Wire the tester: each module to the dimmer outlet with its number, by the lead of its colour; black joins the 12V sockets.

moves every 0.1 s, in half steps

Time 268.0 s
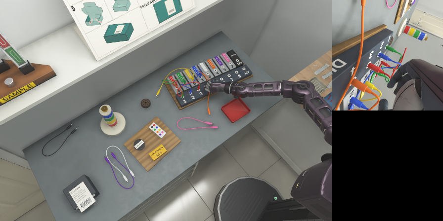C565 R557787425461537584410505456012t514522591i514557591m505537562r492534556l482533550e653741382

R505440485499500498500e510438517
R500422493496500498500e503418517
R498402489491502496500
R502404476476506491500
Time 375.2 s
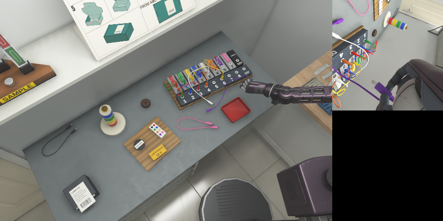C565 R595755406474538589404500472000t516529590i516547591m506538553r491536547l481535542e688714358

hold
hold
hold
B501500502
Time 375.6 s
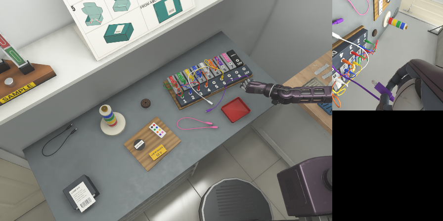C565 R595755406474538589404500472000t516529590i516547591m506538553r491536547l481535542e688714358

B507501512
B518502529
B530503547
B539504560
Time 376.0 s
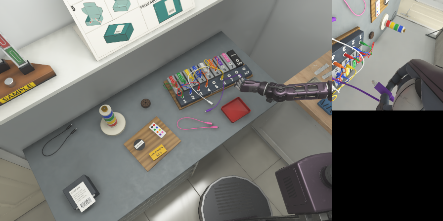C565 R584754408468537587406500465000t516529590i516547591m506538553r491536547l481535542e680714368

Rt502522488 B542505564
B539505560
B531504550
B519502532
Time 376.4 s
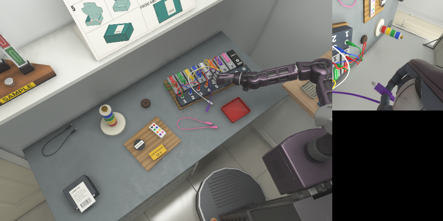C565 R555756418454538580413500450000t515529590i516547591m506538553r491536547l481535542e658714392

hold
hold
hold
hold
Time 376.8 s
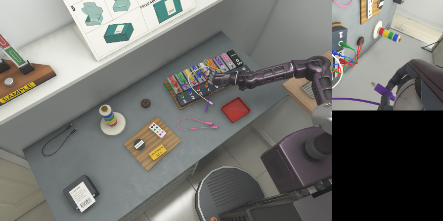C565 R553755416452537579415500448000t515529590i516547591m506538553r491536547l481535542e656714394

hold
hold
hold
hold
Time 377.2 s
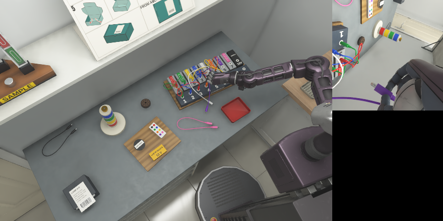C565 R552755417452538579415500448000t514530590i516547591m506538553r491536547l481535542e655714394

hold
hold
hold
hold
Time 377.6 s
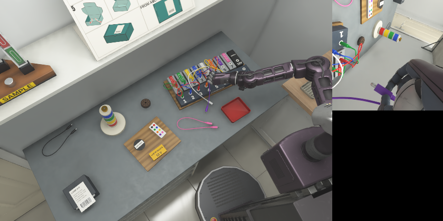C565 R552755417452538579415500448000t514530590i516547591m506538553r491536547l481535542e655714394

hold
hold
hold
R509498511
R522500529
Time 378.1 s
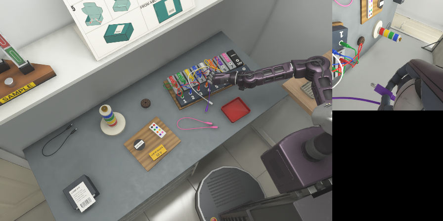C565 R553755417452538579415500448000t514530590i516547591m506538553r491536547l481535542e656714394

R544514560
R560536579
R561572580
R548602567
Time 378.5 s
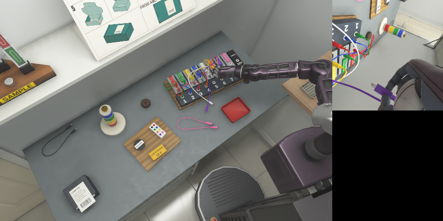C565 R562761430452538579415500448000t514530590i516547591m506538553r491536547l481535542e663720392

R527622542
R509624520
R500612504
R497592499
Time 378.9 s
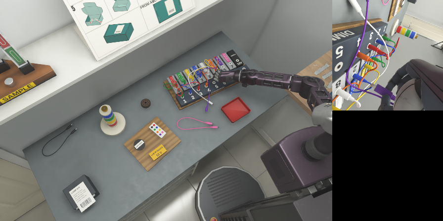C565 R566784437451538579415500448000t514530590i516547591m506538553r491536547l481535542e660742384

R498562497
R498538497
R498516497
hold
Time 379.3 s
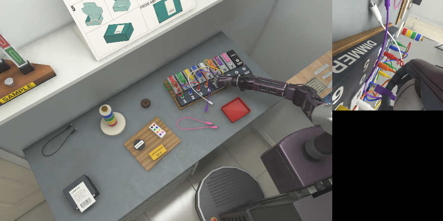C565 R566793437452538579415500448000t514530590i516547591m506538553r491536547l481535542e657750380

hold
Rt505522487i506478478
hold
hold
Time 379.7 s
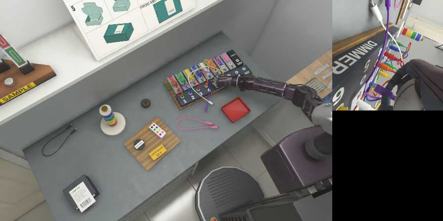C565 R566793437452538579415500448000t514530590i516547591m506538553r491536547l481535542e657750380

hold
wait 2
R496506498
R494514497
R494518497
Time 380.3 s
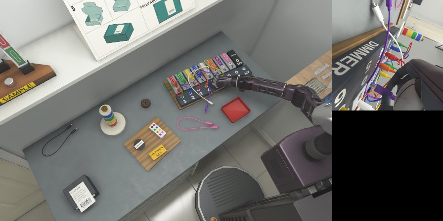C565 R565794437452537579415500448000t514530590i516547591m506538553r491536547l481535542e656751379

R496516498
R499510498
R497506499
R497504499
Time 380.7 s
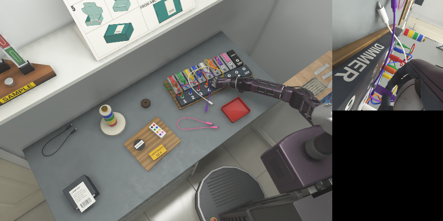C565 R565797437452537579415500448000t514530590i516547591m506538553r491536547l481535542e654752378

R498506497
hold
hold
hold
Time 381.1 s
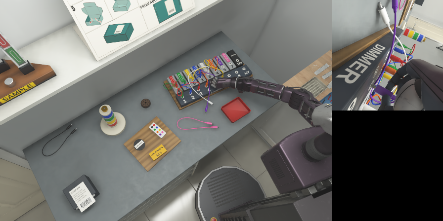C565 R565797437452537579415500448000t514530590i516547591m506538553r491536547l481535542e654753378

hold
hold
hold
Rt506522487
R499504498
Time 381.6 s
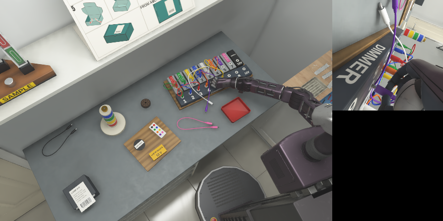C565 R565797436452537579415500448000t514530590i516547591m506538553r491536547l481535542e654753378

R502508496
R503512498
R503516498
R503518501
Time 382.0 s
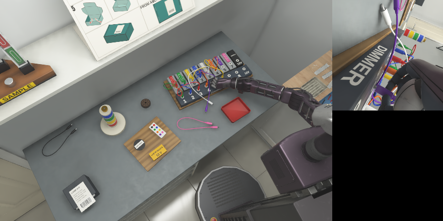C565 R565798436451537579415500448000t513530590i516547591m506538553r491536547l481535542e653754377

R505520501
R506522503
R505524504
R505522504
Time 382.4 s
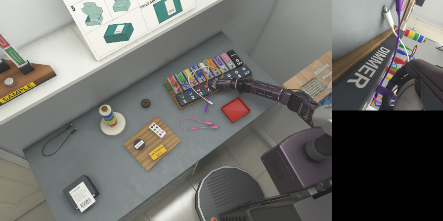C565 R565800436451537579415499448000t513530590i515547591m506538553r491536547l481535542e652755376

R505522504
R505518504t505523484i505477482
R502512503
R501506502t503512494i503487493
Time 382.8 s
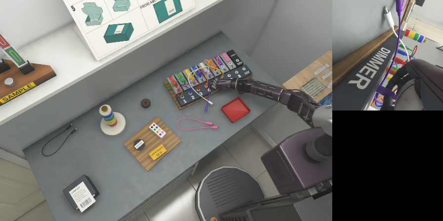C565 R566800436451537579415499448000t511531589i515548591m506538553r491536547l481535542e652755376

R498500501t501499500i500499500
R498496501t501497500i500501499
Rt501496501i500503499
R498492501t500494501i499507499m500499502r500500501l500500501
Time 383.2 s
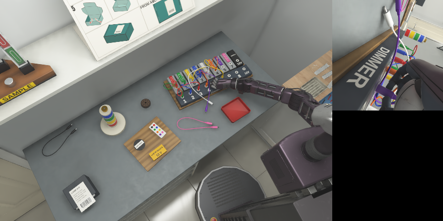C565 R566800436452538579415500448005t512527590i515551591m506538553r491536547l481535542e654754377

R500484500t501493502i499508500m500500505r500500503l501498504
R498474497t501497500m500500505r500499503l500499503
R500470496t502499500i500501501m500500505r500498505l501499505
R500474496m500500504r500499503
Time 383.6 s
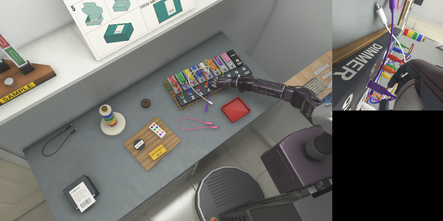C565 R566795436452537579414500448013t514522591i514557592m506537559r492535552l482533547e656752379

R499484498m500499504r500500503l501499503
Rr500500502
Rl500500501
Rr500500501l500500501
R500496496r500500501
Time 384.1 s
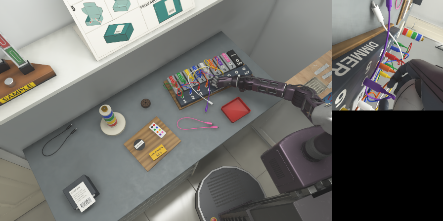C565 R566794436452538579415500448012t514522591i514556592m506536562r492535554l482533550e656750380

R507488484
R514476473r500499501
R519456466
R518442467
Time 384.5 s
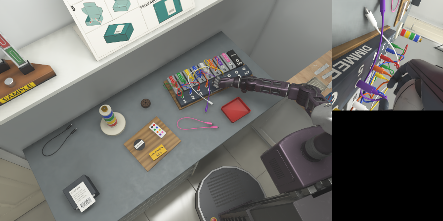C565 R568790433452538579415500448012t514522591i515556592m506536562r492534555l482533550e662747381

R512440477
R505444488
R496428493499502498500
R492410491493506495500
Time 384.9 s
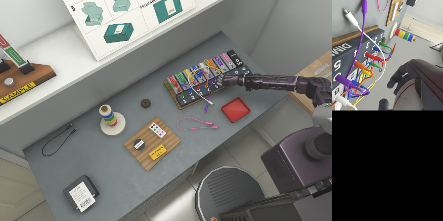C565 R569779430452538579414500448012t514522591i515556592m506536562r492534556l482533550e668737385

R487414482481514491500
R482438473470522485500
R477470465459528482500
R475492461454534481500
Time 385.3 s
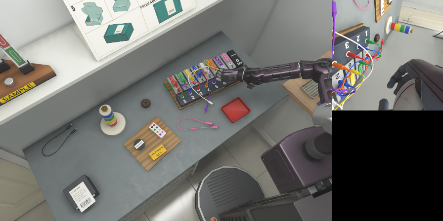C565 R567767426465554577409499459012t514522591i515556592m506536562r492534556l482533550e662714393

R474506460450536483500
R475512461449536484500
R475518461449536488500e427446501
R475524461448536491500e432464498
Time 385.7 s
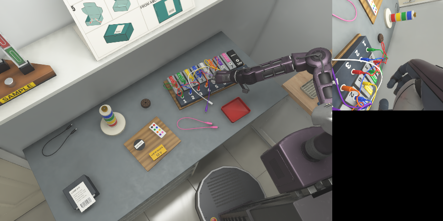C565 R563770418488579560402499482012t514522591i515556592m506536562r492534556l482533550e649701395

R475534461448536494500
R475546461447536496500
R476564463447536501500
R477584465451534503500
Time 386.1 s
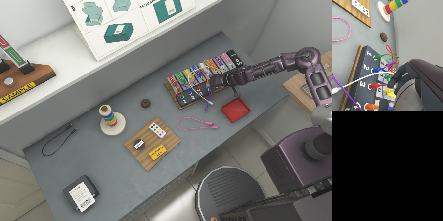C565 R560779411502595531400500506012t514522591i515556592m506536562r492534556l482533550e639702394

R482602469456530505500
R486610476468522505500e471586489
R493594483480514505500
R494566490490508503500
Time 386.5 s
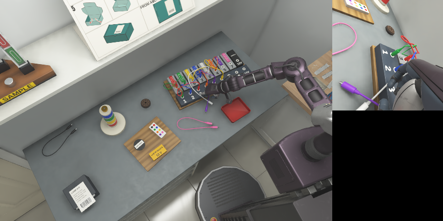C565 R557798406502600508402500522012t514522591i515556592m506536562r492534556l482533550e633716393

R497532495
hold
R499500498500500500500
hold
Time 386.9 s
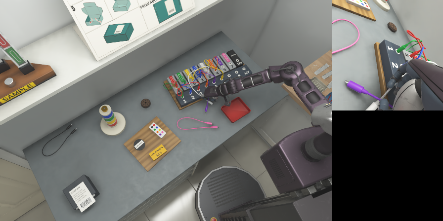C565 R556802405501600506403500524012t514522591i515556592m506536562r492534556l482533550e633720392

hold
hold
R496512481503502498500
R494528466508504498500
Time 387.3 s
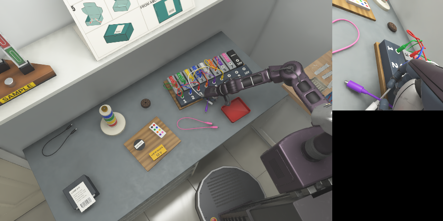C565 R556803405502600506403500524012t514522591i515556592m506536562r492534556l482533550e633720392

R492544454512504497500
R489546458512504497500
R492542470
R496532486
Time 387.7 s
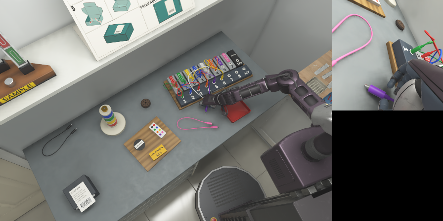C565 R555811398504599513404500526012t514522591i515556592m506536562r492534556l482533550e632732388

R501518497
hold
hold
hold
Rt500505500i500495500
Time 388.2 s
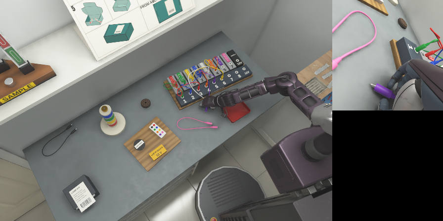C565 R555813398504599513404500526012t514522591i515556592m506536562r492534556l482533550e632733388

hold
Ri500495500
Ri501495500
Rt500501500i501495500
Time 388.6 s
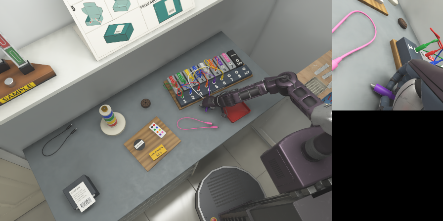C565 R555813398504599513404500526005t514527591i515551592m506536562r492534556l482533550e632733388

Rt500497500i501494500
Rt500499499i500498499
Rt501504497i500497497m500500498r500500498l500500499
Rt501508496i501496496m500500497l501500498
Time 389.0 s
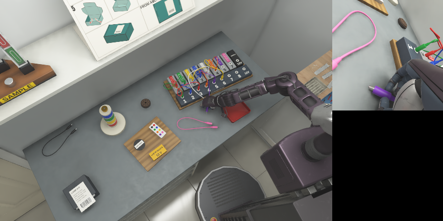C565 R555813398504599513404500526004t514526590i515547592m506536562r492534555l482533550e632733388

Rr500500497
Rt501507498i501495498m500500497l501500498
Rm500500497r500500498l500500498
R498496497i501494498r500500498l500500498
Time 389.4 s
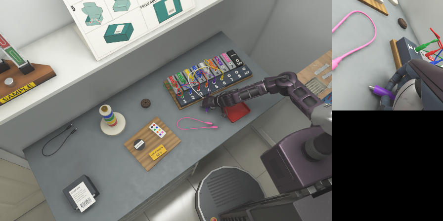C565 R555813398504599513404500526002t515528590i516547591m506536558r492534552l483533547e632733388

R498492497m500500497r500500498l500500498
R499486498
R499484498m500500497r500500498l500501498
R499486498
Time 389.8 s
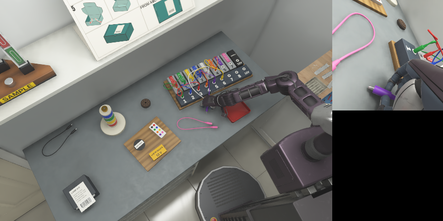C565 R555811398504599513404500526002t515528590i516547592m506536555r492533550l482533545e633732388

hold
Rm500501499r500501498l500501499
hold
hold
R500480500t502512494i502488492m500500501r499502500
